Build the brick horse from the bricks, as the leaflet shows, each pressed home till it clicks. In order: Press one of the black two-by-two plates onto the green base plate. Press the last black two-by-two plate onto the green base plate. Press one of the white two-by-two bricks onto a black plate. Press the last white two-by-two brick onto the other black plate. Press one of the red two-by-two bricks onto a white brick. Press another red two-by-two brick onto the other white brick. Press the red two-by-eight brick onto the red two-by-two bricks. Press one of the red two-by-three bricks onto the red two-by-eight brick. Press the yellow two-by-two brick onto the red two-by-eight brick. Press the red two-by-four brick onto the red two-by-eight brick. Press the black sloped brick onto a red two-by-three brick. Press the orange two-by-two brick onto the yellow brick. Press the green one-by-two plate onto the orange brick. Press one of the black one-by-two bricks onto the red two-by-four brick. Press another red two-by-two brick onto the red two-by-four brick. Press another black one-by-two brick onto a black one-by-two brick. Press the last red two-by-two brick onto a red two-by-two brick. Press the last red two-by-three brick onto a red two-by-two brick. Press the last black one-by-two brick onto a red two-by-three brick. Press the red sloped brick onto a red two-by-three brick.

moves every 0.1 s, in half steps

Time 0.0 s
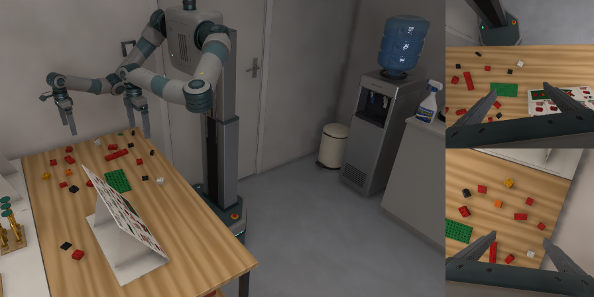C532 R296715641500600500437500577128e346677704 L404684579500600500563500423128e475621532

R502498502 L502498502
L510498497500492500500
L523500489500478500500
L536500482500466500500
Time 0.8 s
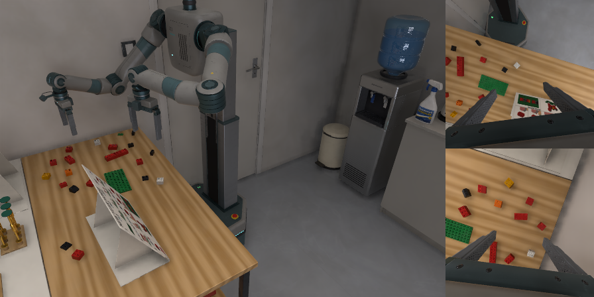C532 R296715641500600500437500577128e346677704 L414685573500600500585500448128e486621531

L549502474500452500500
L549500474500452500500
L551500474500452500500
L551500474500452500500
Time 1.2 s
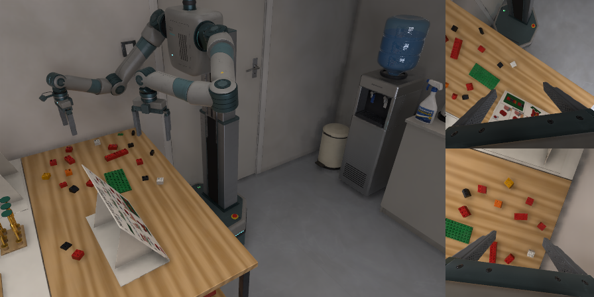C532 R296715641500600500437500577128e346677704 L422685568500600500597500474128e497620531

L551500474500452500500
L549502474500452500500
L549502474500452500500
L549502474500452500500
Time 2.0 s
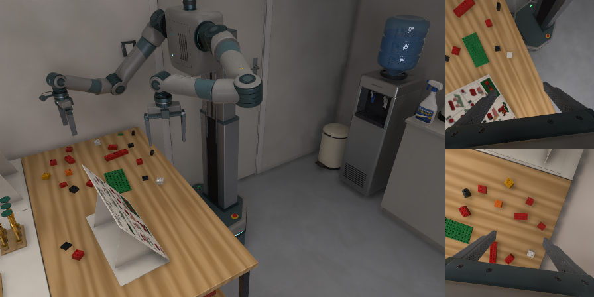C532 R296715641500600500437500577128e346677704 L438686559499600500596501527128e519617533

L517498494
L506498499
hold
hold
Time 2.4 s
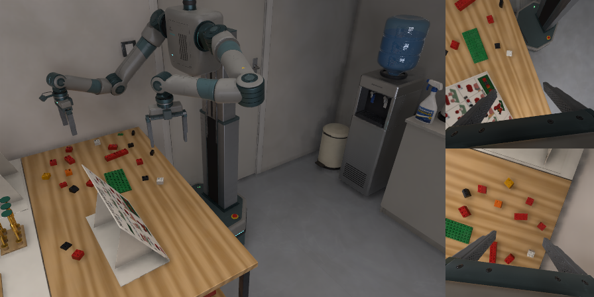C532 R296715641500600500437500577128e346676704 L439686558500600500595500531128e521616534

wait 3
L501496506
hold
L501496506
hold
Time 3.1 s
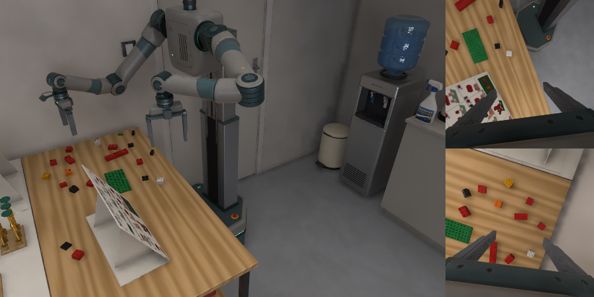C532 R296715641500600500437500577128e346677704 L439686558500600500595500531128e520616534

hold
B500502500
B499507500
B497514500
B496522500
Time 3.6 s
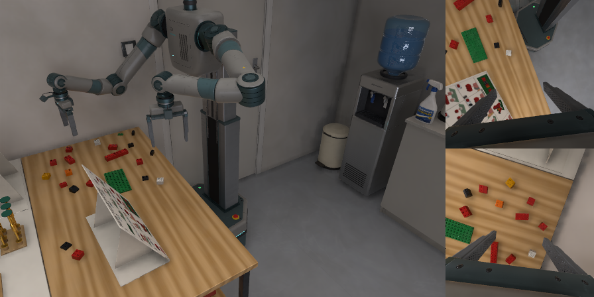C532 R298716640500600500437500577128e348677702 L441686557501600500595499531128e523616532

L508500499500500502500 B495530500
B494537500
B492543500
B491549500
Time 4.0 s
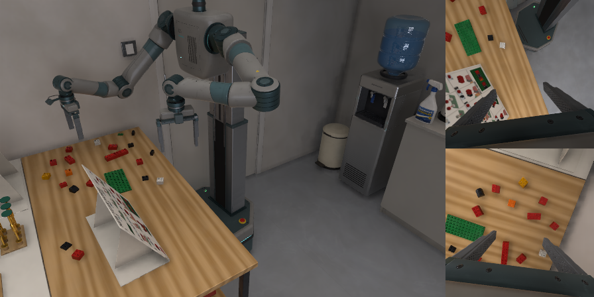C532 R308715631500600500437500577128e360677692 L451686548500600500595500531128e535616522

B490554500
B490558500
B489562500
B489565500
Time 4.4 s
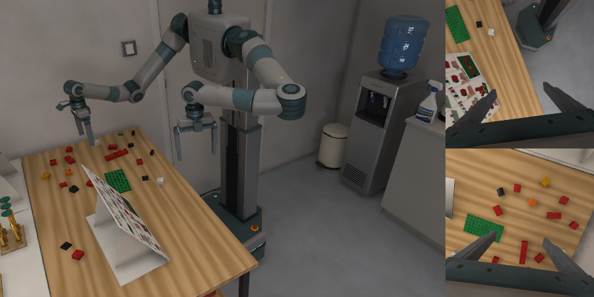C532 R327715615500600500437500577128e380677675 L470686532500600500595500531128e555616505

B489567500
B488569500
L500498502 B488569500
B488568500
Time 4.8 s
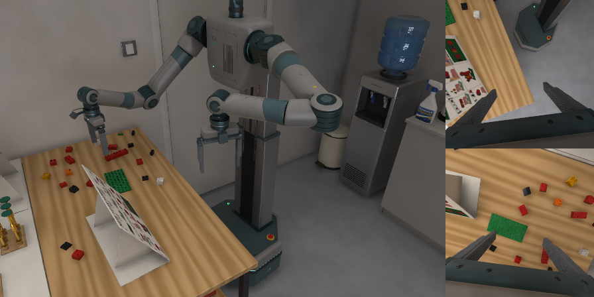C532 R350715595500600500437500577128e403677655 L493686512500600500595500531128e577616485

B488566501
B489564500
B490561500
B490557500
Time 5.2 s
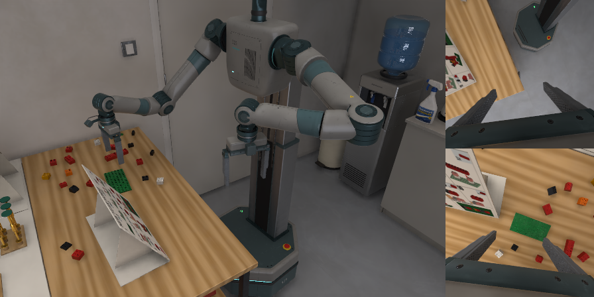C532 R372715576500600500437500577128e424677637 L515686493500600500595500531128e599616467

B491552500
B492546500
B493540500
B494534500
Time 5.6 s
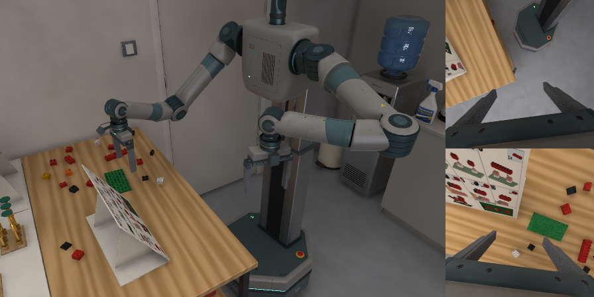C532 R391715560500600500436500577128e440676623 L534686477500600500595500531128e615616453

B495527500
B496519500
B498511500
hold
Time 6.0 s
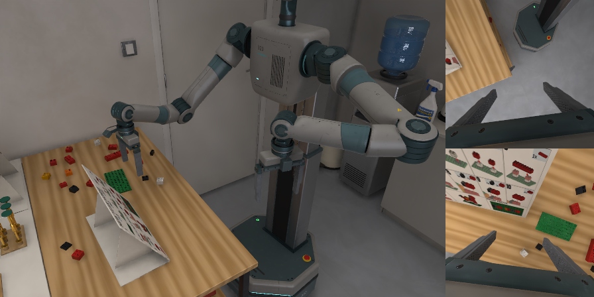C532 R398715554500600500436500577128e447676617 L541686471500600500595500531128e621616447

hold
hold
hold
R504496500
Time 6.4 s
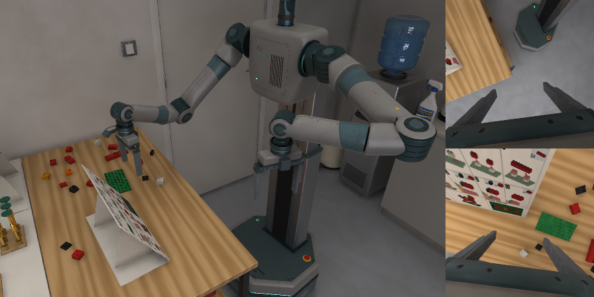C532 R397715555500600500437500577128e447677617 L540686472500600500595500531128e622616447

hold
hold
hold
hold
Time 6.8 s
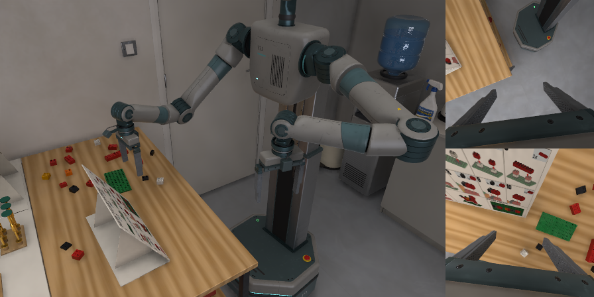C532 R397715554500600500436500577128e447676617 L541686471500600500595500531128e622616447

R500470502e464472520
R502436502498500500500e432446540
R500398504e404412554
R501380508e395390551
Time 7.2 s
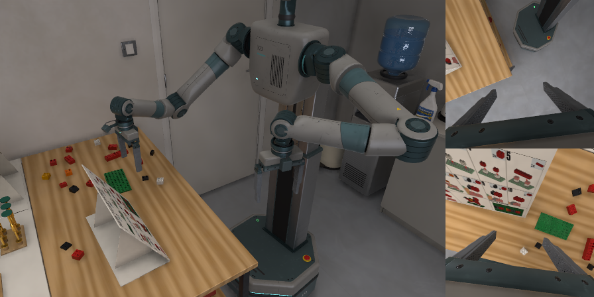C532 R397707554499600500436500577128e439670622 L540686471500600500595500531128e622616447

R501370512e399378546
R501374522500502498500e413382545
R499396544500506496500e434404556
R498424571500512496500e452428574
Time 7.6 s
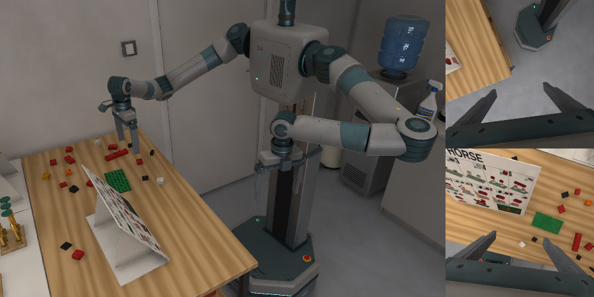C532 R397687556499600500437499578128e424651631 L540686471500600500595500531128e622616447

R496456601500516498500e465440609
R497478625500520498500e472440638
R499490641500522498500e478428658
R503496645500524498500e487416663
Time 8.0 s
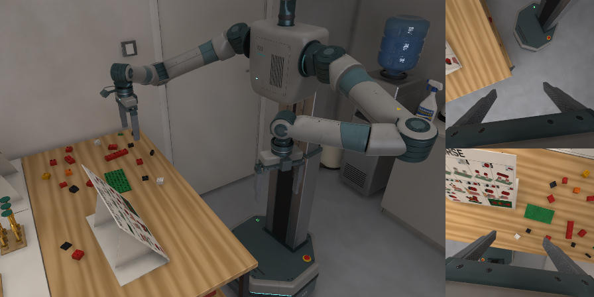C532 R396681574499600500446500584128e419641653 L540686471500600500595500531128e622616447

R509498646500524498500e499410659
R515498643500524498500e516426655
R521500643500524496500e529438644
R527500642500524496500e540446636
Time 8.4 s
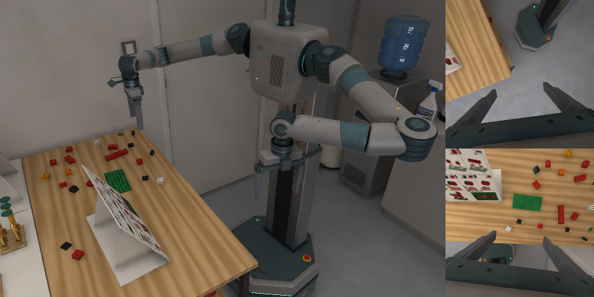C532 R398681598499600500458500591128e421628680 L540686472500600500595500531128e622616447

R531498641500524498500e550446633
R535498639500524498500e558438632
R538498636500524500500e563428623
R544498636502524498500e569414619
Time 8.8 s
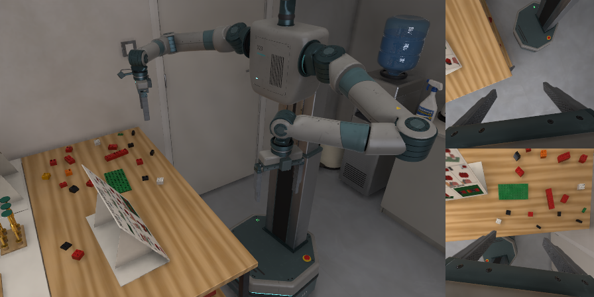C532 R403682619500600499469501595128e431617703 L540686472500600500595500531128e622616447

R548498633502524500500
R554498631500524498500
R560498628500524498500
R563496625500524498500
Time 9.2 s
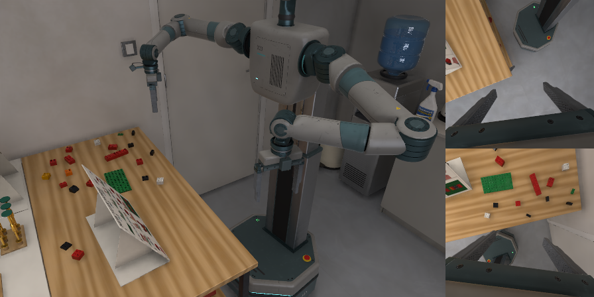C532 R412682643500600499485501599128e445598721 L540686472500600500595500531128e622616447

R569496623500524500500
R573496622500524500500
R579498620500524500500
R582498615502526498500
